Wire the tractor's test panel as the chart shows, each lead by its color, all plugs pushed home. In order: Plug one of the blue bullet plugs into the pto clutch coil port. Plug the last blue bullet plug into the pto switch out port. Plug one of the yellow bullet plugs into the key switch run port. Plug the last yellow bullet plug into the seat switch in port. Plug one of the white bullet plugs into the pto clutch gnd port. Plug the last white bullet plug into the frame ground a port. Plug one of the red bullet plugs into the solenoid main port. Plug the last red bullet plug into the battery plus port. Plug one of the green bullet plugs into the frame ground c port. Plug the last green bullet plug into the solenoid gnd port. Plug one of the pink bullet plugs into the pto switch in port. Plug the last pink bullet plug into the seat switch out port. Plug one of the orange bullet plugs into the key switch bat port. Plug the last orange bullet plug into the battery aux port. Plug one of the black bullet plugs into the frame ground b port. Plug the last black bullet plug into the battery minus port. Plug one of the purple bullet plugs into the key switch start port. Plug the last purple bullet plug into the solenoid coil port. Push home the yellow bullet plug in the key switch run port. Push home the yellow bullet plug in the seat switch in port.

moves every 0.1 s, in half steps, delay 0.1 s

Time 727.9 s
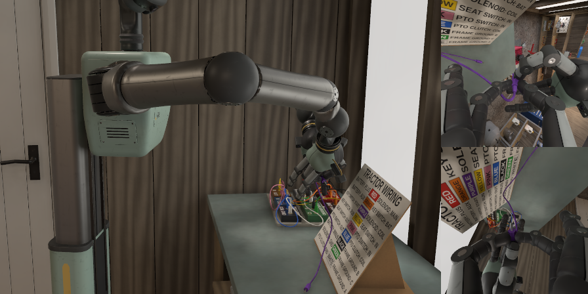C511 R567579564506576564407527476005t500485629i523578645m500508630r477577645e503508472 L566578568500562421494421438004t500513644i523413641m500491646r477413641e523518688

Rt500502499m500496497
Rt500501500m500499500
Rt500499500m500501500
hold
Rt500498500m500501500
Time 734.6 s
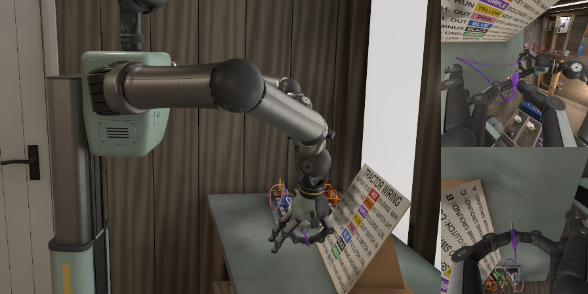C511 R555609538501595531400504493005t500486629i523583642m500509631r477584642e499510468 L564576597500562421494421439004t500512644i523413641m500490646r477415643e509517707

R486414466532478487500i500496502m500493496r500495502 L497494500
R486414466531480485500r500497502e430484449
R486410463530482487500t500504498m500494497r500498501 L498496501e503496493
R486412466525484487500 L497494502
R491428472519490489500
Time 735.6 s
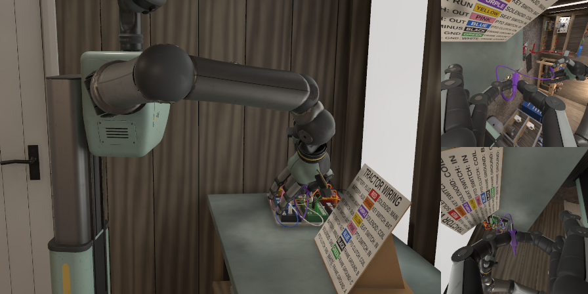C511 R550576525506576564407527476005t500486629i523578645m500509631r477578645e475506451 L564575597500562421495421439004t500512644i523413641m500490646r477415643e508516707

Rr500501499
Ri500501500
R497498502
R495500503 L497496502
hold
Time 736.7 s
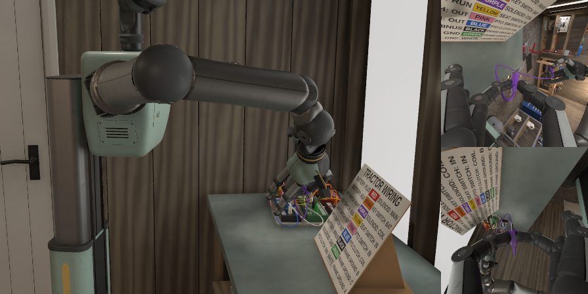C511 R549577524507576564406527477005t500486629i523581644m500509631r477580644e472506451 L564575596498562421493421439004t500512644i523413641m500490646r477415643e510516707

B493519457
B491524446
B490528436
R498496504 B490530430
B490531428
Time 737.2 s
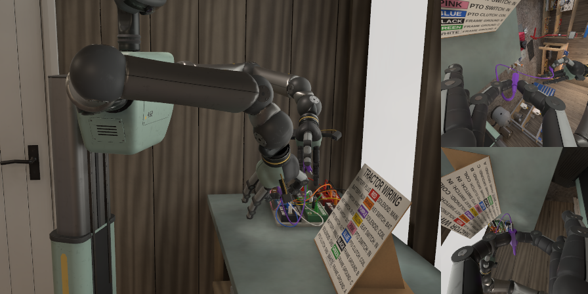C511 R529576514520576561404527498005t500486629i523581644m500509631r477580644e439506458 L559575580482562423481421441004t500512644i523413641m500490646r477415643e530516700

B490530430
B490529433
L498500501 B491525441
B493521451
B495515465
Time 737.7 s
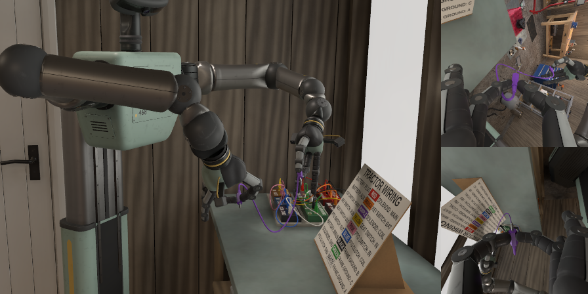C511 R506576507534576555406527520005t500486629i523581644m500509631r477580644e406506473 L551575564464562430468421448004t500512644i523413641m500490646r477415643e550516687

B497509479
hold
hold
hold
hold
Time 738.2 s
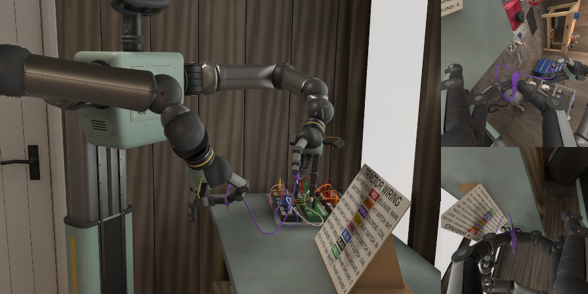C511 R503576505536576554407527523005t500486629i523581644m500509631r477580644e401506476 L550575561462562431466421449004t500512644i523413641m500490646r477415643e553516685

hold
hold
hold
hold
hold
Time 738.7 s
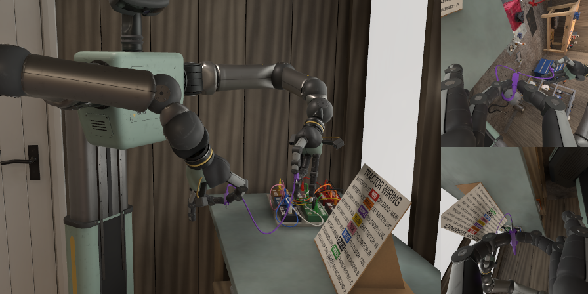C511 R503576505536576554407527523005t500486629i523581644m500509631r477580644e401506476 L550575562462562431466421449004t500512644i523413641m500490646r477415643e553516685

hold
hold
R506504523 L513498525505494504500
R516510545 L532498549510486510500
R527516567 L545496568515478514500
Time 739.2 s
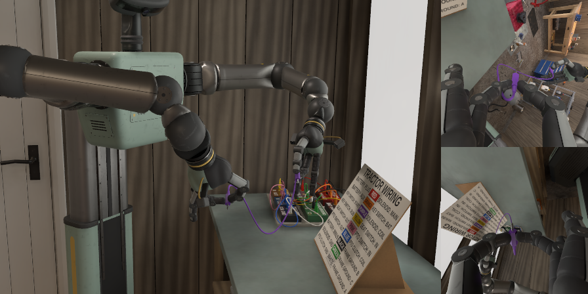C511 R505578510536576554407527523005t500486629i523581644m500509631r477580644e403506476 L553575566463563431471422444004t500512644i523413641m500490646r477415643e552516688

R534518581 L553498583521472520500
R536522587 L557498585523466523500
R537522584e557508502 L554498582523462523500
R535524585e562506505 L551496577524460524500
R535522585e567508509 L549496573524458524500
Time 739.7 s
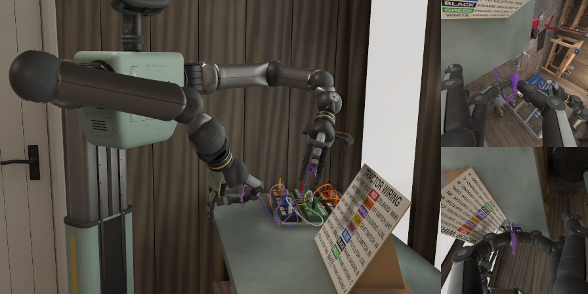C511 R515584532535577554406527523005t500486629i523581644m500509631r477580644e417508476 L568575588471570435508434426004t500512644i523413641m500490646r477415643e547514700

R534522584e570514512 L546498573524456524500
R536522583e573516517 L545500571524456524500
R534524584e571518519 L543502572523454523500
R534522584e575516523 L538504571522452524500e488494521
R534522584e575516528 L533510572522450524500
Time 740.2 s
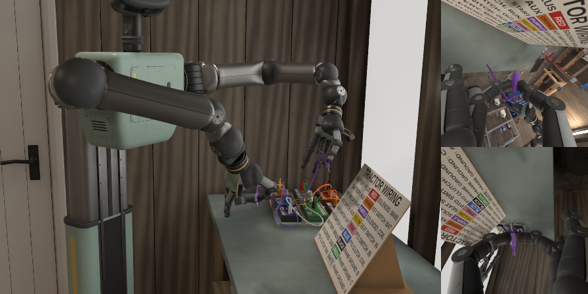C511 R525591555535577554406527523005t500486629i523581644m500509631r477580644e436512481 L581576608481578440554458427004t500512644i523413641m500490646r477415643e543513707

R536522583e575516531 L530512572520450522500
R536524583 L527518574519450521500
R534522581 L523518572516450520500
R534522584 L521520573516448520500
R533522582 L523522574515446519500
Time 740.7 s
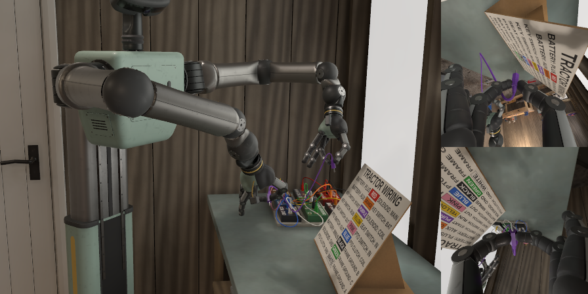C511 R536598577535577554406527523005t500486629i523581644m500509631r477580644e456518491 L589581628491585448589483457004t500512644i523413641m500490646r477415643e538514714

R534522584 L523522574514446517500
R533522582e564520560 L523522574511448516500
R533522582e563518566 L523522579510448515500
R536522583t500503498m500495497r500501500 L524522581510446515500
R534522581 L524524581509448513500
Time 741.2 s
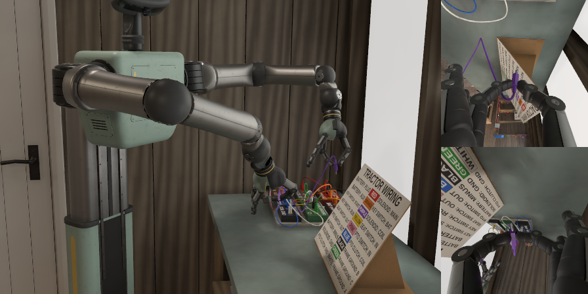C511 R547605602535577554406527523005t500486629i523581644m500509631r477581644e473524508 L598589652503590456599501510004t500512644i523413641m500490646r477415643e532517721

R533522582 L527524584506450513500
R533522582 L526524587505454511500
R533520579 L528528590506458508500
R525516561 L529544587503464505500
R515510539 L526558579502474503500
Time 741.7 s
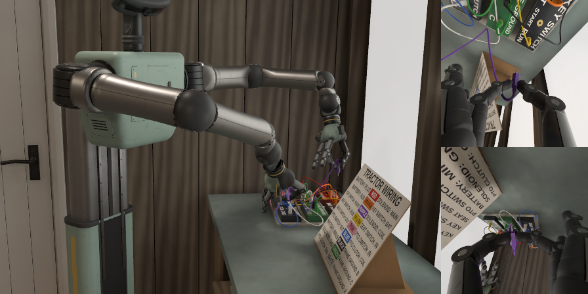C511 R556611621535577554406526523005t500486629i523581644m500509631r477581644e484530528 L606597674511592463589508545004t500512644i523413641m500490646r477415643e528518725

R504504517 L514558549501486502500
R498500504 L503548515
R498498497 L496526498
Ri500499500m500494497r500499500 L494506499
hold
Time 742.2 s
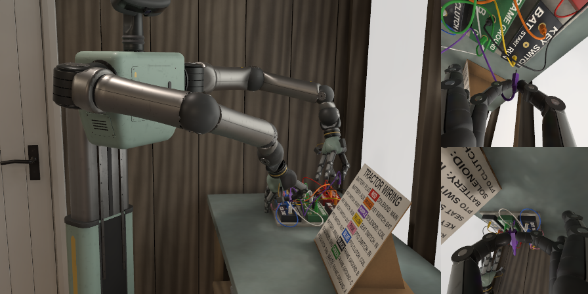C511 R557611623535577554406527523005t500486629i523580644m500509631r477580644e485531530 L608608680512592464586509551004t500512644i523413641m500490646r477415643e529520724

L496498501
hold
hold
R496498498 L498496497
R497498495 L497496495
